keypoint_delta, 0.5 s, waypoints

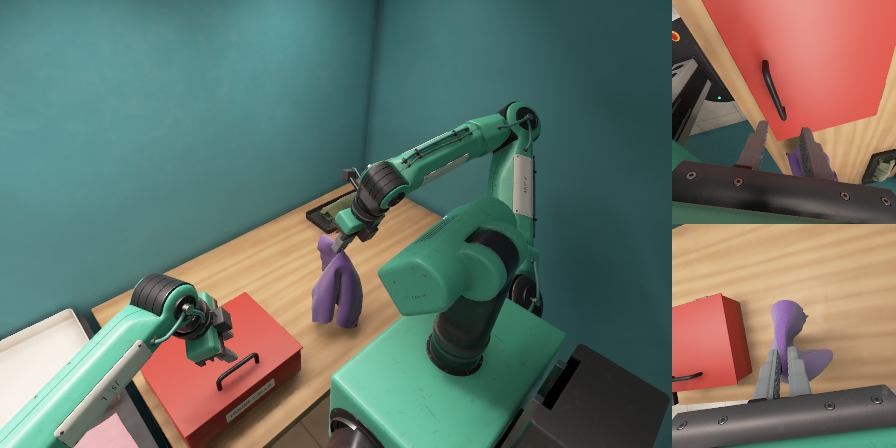R 30 591 691, -38 91 17, 72 17 68, 10. L -183 647 454, 27 92 28, -33 -19 92, 36. Base. Camera 841, 2 61 79, 100 -3 0

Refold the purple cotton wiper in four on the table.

R501509524502501504496500497 L519494520499503496480507491 B500500500
